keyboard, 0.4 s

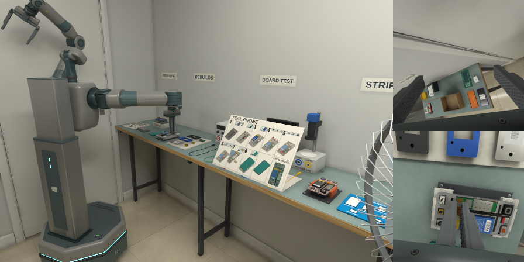R -184 470 1755, 0 100 0, -74 0 -67, 8. L -1136 -194 1589, -66 75 5, 69 59 42, 128. Base. Camera 1345, 0 26 97, 100 0 0

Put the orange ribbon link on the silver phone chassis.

R> f1 x2
